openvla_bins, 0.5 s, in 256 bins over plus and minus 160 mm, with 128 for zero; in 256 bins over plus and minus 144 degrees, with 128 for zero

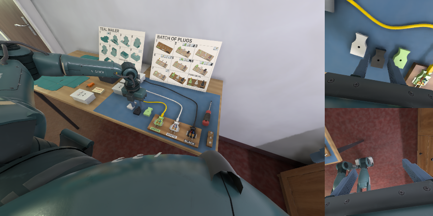R 439 139 251, 0 66 75, 92 29 -26, 110. L -137 -11 598, 0 66 75, 94 26 -23, 43. Base. Head 23 49. Camera 481, 0 -66 -75

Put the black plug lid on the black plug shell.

128 128 128 128 128 128 255 125 144 130 128 128 128 101 128 128 128 128 128
